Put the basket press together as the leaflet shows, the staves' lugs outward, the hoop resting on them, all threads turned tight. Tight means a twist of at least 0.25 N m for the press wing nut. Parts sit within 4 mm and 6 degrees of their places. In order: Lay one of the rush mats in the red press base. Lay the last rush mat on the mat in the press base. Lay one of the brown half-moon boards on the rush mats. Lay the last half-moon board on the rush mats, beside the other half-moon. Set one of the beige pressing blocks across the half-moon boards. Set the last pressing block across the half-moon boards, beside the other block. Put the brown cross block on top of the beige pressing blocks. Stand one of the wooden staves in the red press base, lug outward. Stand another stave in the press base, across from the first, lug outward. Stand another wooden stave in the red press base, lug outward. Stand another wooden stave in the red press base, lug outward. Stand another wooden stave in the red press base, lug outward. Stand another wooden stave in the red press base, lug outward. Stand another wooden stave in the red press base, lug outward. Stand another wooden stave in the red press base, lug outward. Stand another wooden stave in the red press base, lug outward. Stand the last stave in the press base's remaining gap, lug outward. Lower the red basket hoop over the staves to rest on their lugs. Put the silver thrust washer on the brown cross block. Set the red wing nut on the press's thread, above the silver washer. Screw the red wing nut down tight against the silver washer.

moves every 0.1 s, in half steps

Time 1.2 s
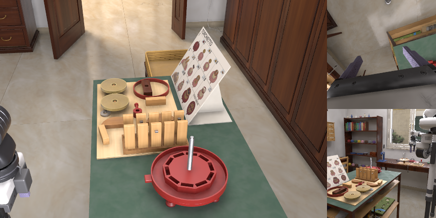C534 R428648364499600501495499600110e340612366

hold
Re503516494
Re511532488
Re515546484
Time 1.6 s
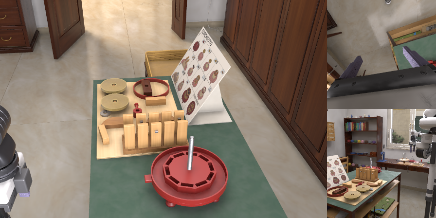C534 R428648364499600501495499600110e341615365

Re512542487
hold
hold
hold
hold
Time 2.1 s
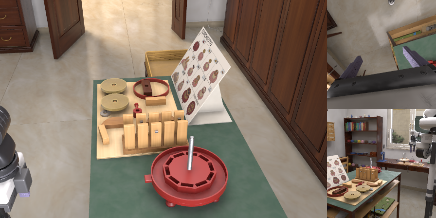C534 R428648364499600501495499600110e343620364

hold
B504506500
B510515500
B516525500
B520531499
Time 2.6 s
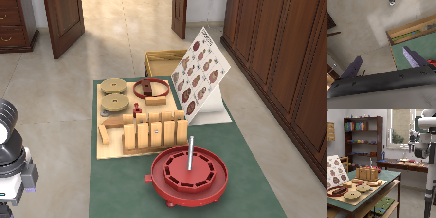C534 R431648369499600501495499600110e346620369

B521533499
B519530499
B515524500
B509514500
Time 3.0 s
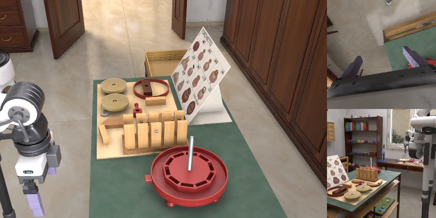C534 R439648382499600500495500600110e353620382

hold
hold
hold
hold
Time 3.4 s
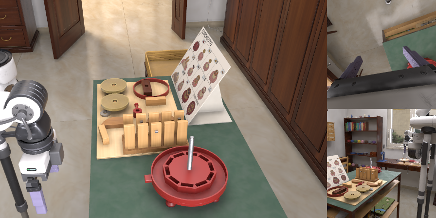C534 R439648383499600501495499600110e354620383

hold
hold
hold
R502494521500502500500e497476506
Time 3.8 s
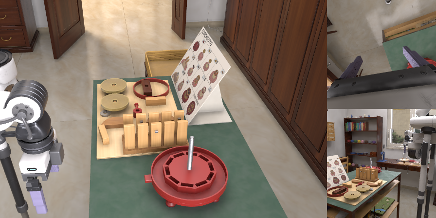C534 R439648383499600501495499600110e354620383

R506488546500504500500e495446514
R510492577500506500500e492424523
R514502600500508500500e505436518
R516510613501510499500
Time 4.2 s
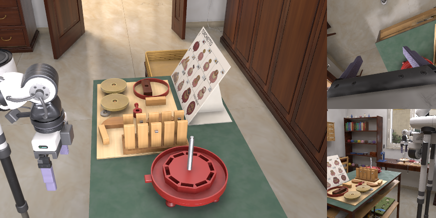C534 R442647401499600500500500600110e354608387

R518514617503510500500
R516514615503510500500
R517514614501510499500
R518514617501510499500e568490492
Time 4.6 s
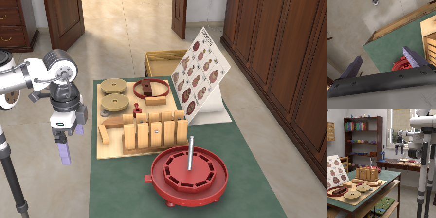C534 R445650424500600500508500600110e362603386

R518512617501508501500e584496488
R518512617503508500500e594498492
R516514615503510500500e607506496
R516514615501510499500e618508502
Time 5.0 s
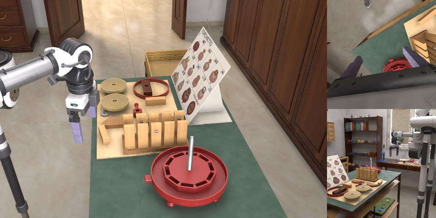C534 R448653445500600500514500599110e381602385

R517514614500510500500e631512512
R517512614500510500500e638516521
R516514615503508500500e635508537
R516514615503508500500e631504550
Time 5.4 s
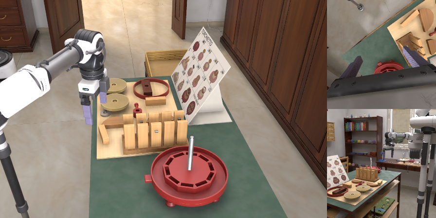C534 R452656472500600500521500598110e410604390

R517512614501510499500e627502563
R517512614501510499500e625510574
R517514614501510501500e615510584
R517514614501510501500e603504592
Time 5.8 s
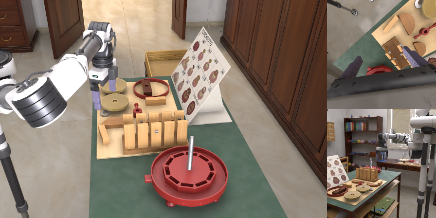C534 R456659496499600500528500596110e436605405

R517512614501510499500e598516598
R517512614501510499500e586514601
R517514614501510499500e569502605
R519514612501510499500e554490607
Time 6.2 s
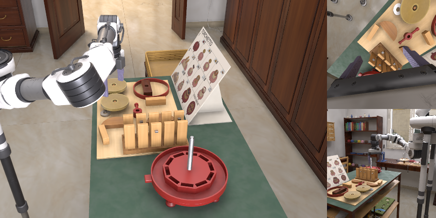C534 R459662521500600500535500593110e454606427

R519512612501508499500e553512608
R519512612501508499500e551530613
R519514612501510499500
R519516612501510499500
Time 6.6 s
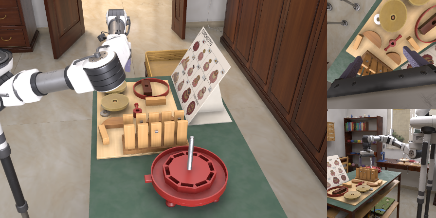C534 R462665544500600500542500591110e464609451

R519518607501508499500
R516522583501506499500
R511524553501504499500e504508552
R507516525
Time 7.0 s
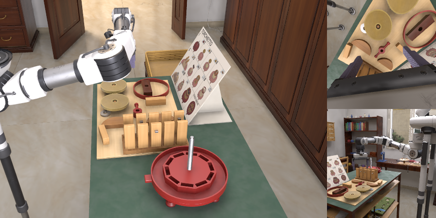C534 R464669560500600499545500589110e467612468

hold
hold
hold
hold
hold
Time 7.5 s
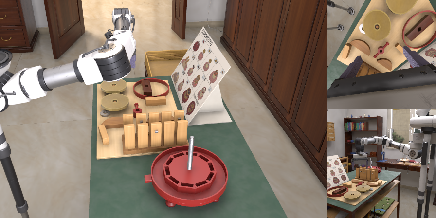C534 R465669560500600500545500589110e467612469

R500516500
R499538499
R496570499
R496594496e510544498
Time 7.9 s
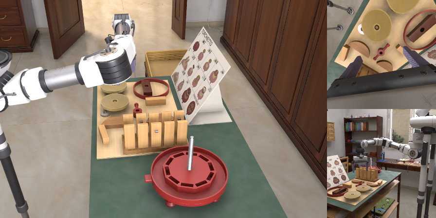C534 R465677560501600500546500589110e468616469

R493606496e509544502
R494602497e507544504
R496584499e506542505
R499560499501498501500e504534501
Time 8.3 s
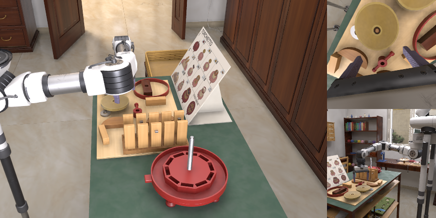C534 R464698559501600500546500589110e469626470

R499530499
R499508499500500500500
R500500500
hold
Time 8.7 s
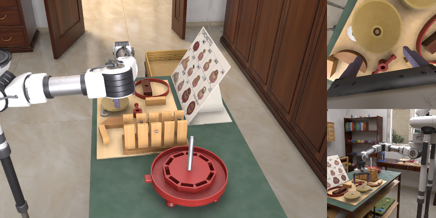C534 R463702559500600500545500589110e470628470

R499504501
R494518503
R489534506
R488538508
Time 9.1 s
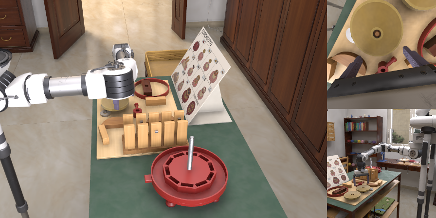C534 R463704560500600500545500589110e470630471

R489530506
R489516506
R486506506e499498513
hold
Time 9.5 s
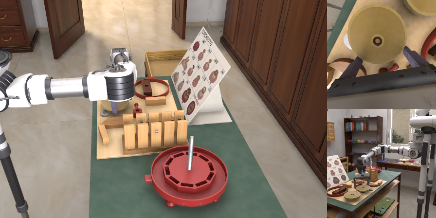C534 R460710561500600500545500589110e470632473

R496500502
R500500500
R500500500500500500475
hold
hold
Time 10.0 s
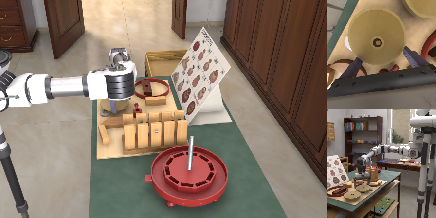C534 R459710562500600500545500589109e470632473

hold
hold
hold
hold
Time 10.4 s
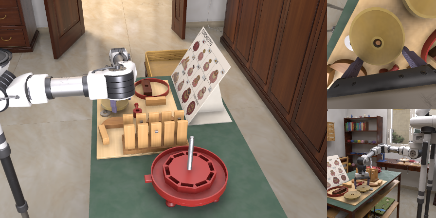C534 R459710562500600500545500589104e470632473

hold
hold
R504488498
R507476498
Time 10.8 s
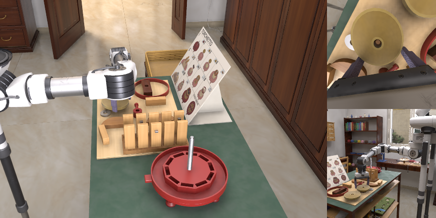C534 R460708561500600500545500589100e470631473

R504456498
R503442494500502500500
R509430473500508500500e496456466
R519430447500516500500
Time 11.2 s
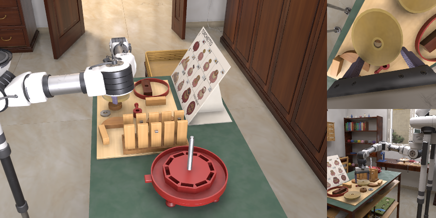C534 R461696558501600500549499587098e469625469

R528440420499524501500
R531452404499530501500e485468402
R535460397499532501500e479472396
R537462395499532501500e472474398
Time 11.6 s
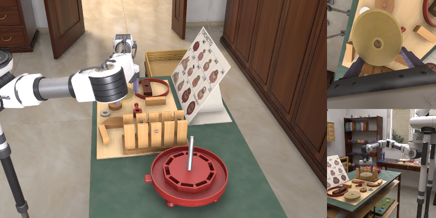C534 R468685538500600500566500575097e466618450

R537464395500532500500e465476400
R537464395500532500500e459478403
R535464397500532500500e455480410
R535464397499532501500e451482414
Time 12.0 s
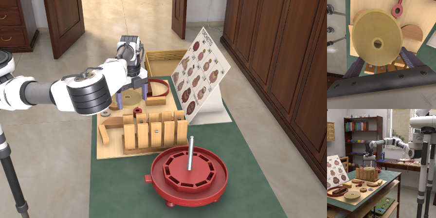C534 R476678516500600500582500558097e458614429

R535464397499530501500e447484419
R537462395499532501500e443482423
R537462395500532500500e442484430
R537464395499532499500e442484439
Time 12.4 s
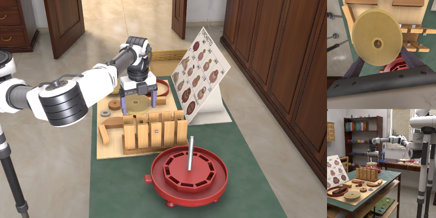C534 R484670494500600500593500538097e446610413

R537464395499532499500e444486446
R537464395500532500500e446488453
R537464395499530501500e449488458
R537464395499530501500e453488468
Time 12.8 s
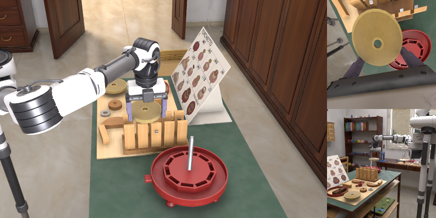C534 R491662472500600500599500516097e435608402

R537464398499532499500e458490472
R536466402499530499500e462490476
R530472414500526500500e470490483
R524482430500522500500
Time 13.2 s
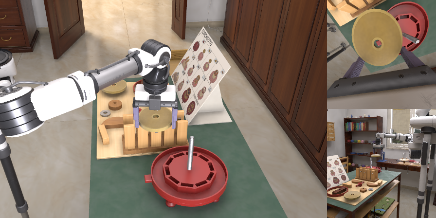C534 R498656452500600501600500495097e427606397

R518496448499516499500
R511504467499510499500
R505506483
hold
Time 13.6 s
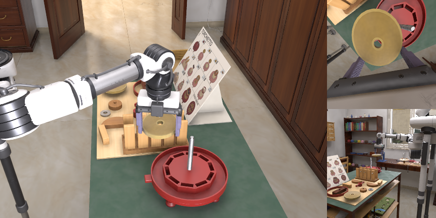C534 R500656446500600500599500489097e425606396

hold
hold
R516502501
R531506499
R549512497500500497500
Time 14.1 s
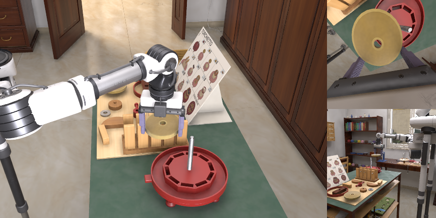C534 R503657446500600500599500489096e427607397

R559514495500500494500
R568514494500500494500e538510524
R568514494498500493500e538508527
R564512496498500493500e532508524
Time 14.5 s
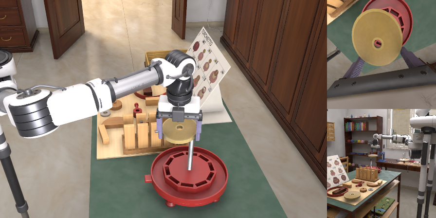C534 R516660445503600500599497489096e435610402

R552512496
R535516497500500497500
R518520498500500497500
R507520498
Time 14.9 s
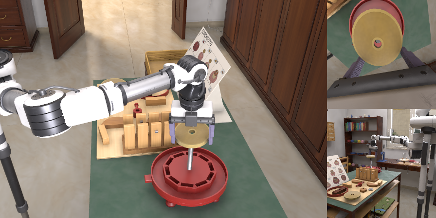C534 R524664445506600499599494489096e440612405

R500518500
R499518501
R500520500
R500526500
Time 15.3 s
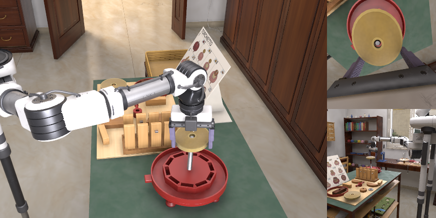C534 R524667445506600499599494489096e440615404

R500532500
R500544500e501518496
R500554500e501520496
R499560499e498522493
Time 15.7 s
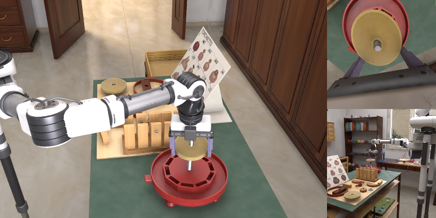C534 R525677445506600499599494489096e440618403

R499560499
R499560501
R499562501
R497558500
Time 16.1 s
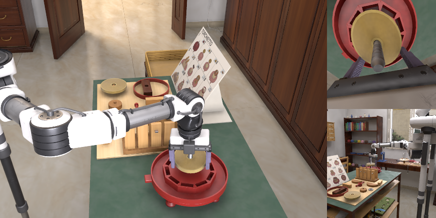C534 R525690445506600499599494488095e441625403

R497550500
R497538500e503516500
R497524500e500506500
R499512499
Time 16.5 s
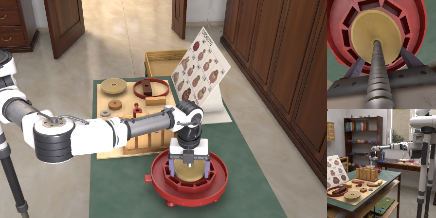C534 R525697445506600499599494488094e441628403

hold
hold
hold
R499496499
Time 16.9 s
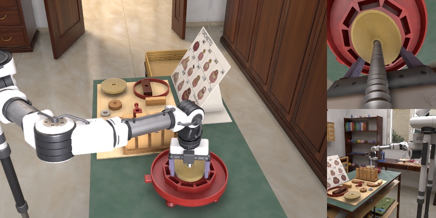C534 R525697445505600499599495488094e442629403

R499482499
R499464499
R499454499
R499452499
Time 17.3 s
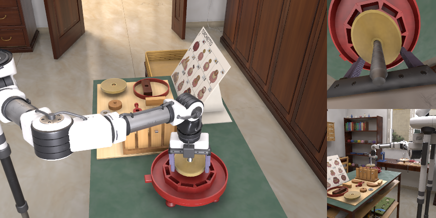C534 R525690445506600499599494488094e441626402

R500454500501500501500e497472503
R499454501
R499452501
R500454500
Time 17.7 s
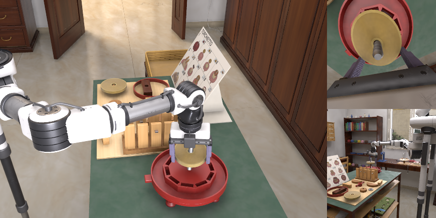C534 R524681445506600500599494488094e440621403

R501454499
R500456500
R500456500
R500456500e499472507
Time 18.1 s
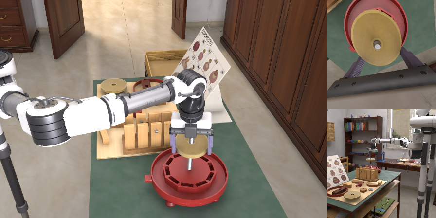C534 R525672445506600500599494488094e440617404

R500456500
R500456500
R501456501
R501456501
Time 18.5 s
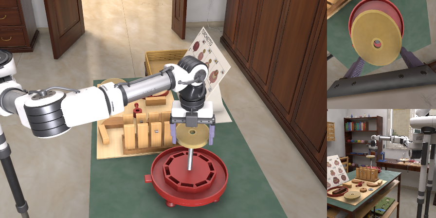C534 R525662445506600500599494488095e440612405

R497458500499500501500
R483468501
R465480503
R439490504e456484468
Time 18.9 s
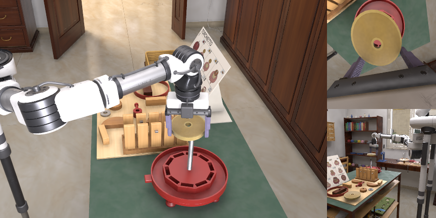C534 R520656445505600499599495488095e437609404

R422496505501502501500e446486461
R422500505e445488463
R429502503501500501500e451494468
R445500504e461494478
